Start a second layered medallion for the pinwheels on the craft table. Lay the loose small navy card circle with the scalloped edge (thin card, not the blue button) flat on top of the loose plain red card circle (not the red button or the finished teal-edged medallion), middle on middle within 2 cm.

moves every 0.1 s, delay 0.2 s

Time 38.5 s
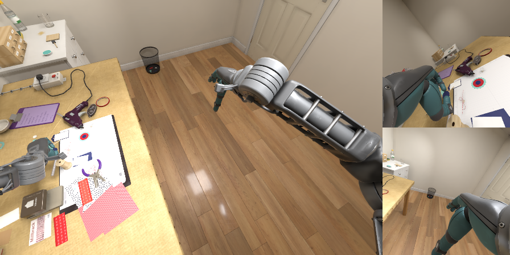C557 R520595347475595517493481598096t515488623i521606624m504606625r487607622e606580265 L348656322478595523556532424005t518468606i518438607m506457570r490459563e358557227

L483509492491515495500
L485511493491515495500
L488512495492515495500
L491512496493514494500
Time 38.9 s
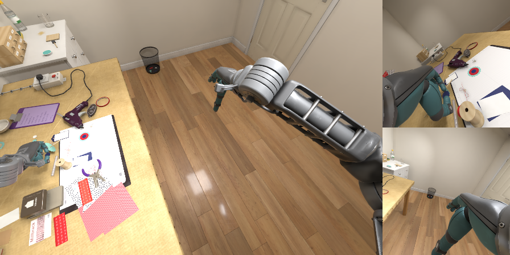C557 R520595347475595517493481598096t515488623i521606624m504606625r487607622e606580265 L341660318488598514539517410005t518468606i518438607m506457570r490459563e360550228

L494512497494512495500
L495512498495510496500
L497510499497507497500
L498509499
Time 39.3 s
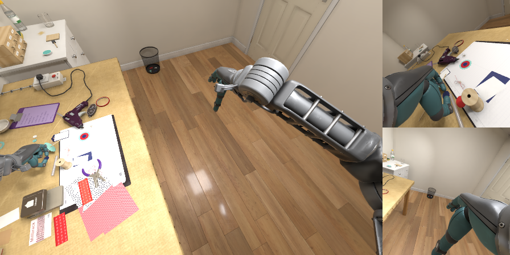C557 R520595347475595517493481598096t515488623i521606624m504606625r487607622e606580265 L337665316497600505521505402005t518468606i518438607m506457570r490459563e360552230

L499508499500501500500
L500506500
L500503500
hold
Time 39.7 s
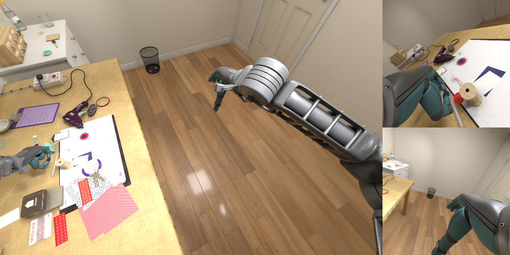C557 R520595347475595517493481598096t515488623i521606624m504606625r487607622e606580265 L337668315500600503517503401005t518468606i518438607m506457570r490459563e359556231

hold
L504508503
L508516506
L508522505
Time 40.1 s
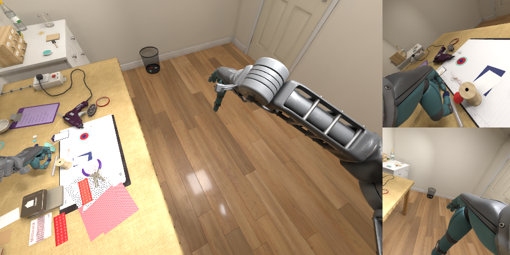C557 R520595347475595517493481598096t515488623i521606624m504606625r487607622e606580265 L337669315499600503517503401005t518468606i518438607m506457570r490459563e359557231

L505524503
L502521502
L501516500
L500509500
